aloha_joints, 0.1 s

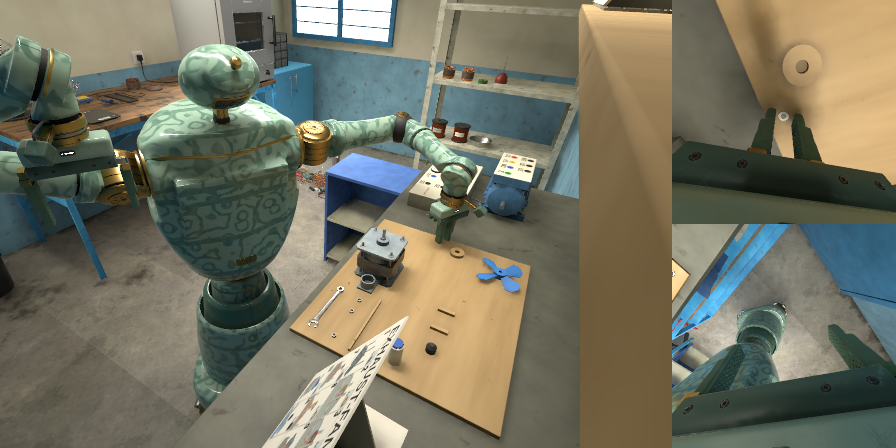R joints 154 64 -93 122 -105 148 -172, 318 -277 316, 0 0 -100, 0 -100 0, 110. L joints 86 94 -80 106 -122 101 -20, 391 525 28, 0 0 -100, -1 -100 0, 22. Torso joints 238. Base. Camera 946 -193 633, -71 44 -56, 51 86 3
[1.497, 1.639, -1.390, 1.846, -2.130, 1.764, -0.350, 0.20, 2.690, 1.109, -1.619, 2.132, -1.829, 2.578, -3.010, 1.00, 0.238, 0.000, 0.000, 0.000]

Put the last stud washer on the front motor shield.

[1.491, 1.635, -1.398, 1.842, -2.127, 1.747, -0.334, 0.20, 2.690, 1.109, -1.619, 2.132, -1.829, 2.578, -3.010, 1.00, 0.238, 0.000, 0.000, 0.000]
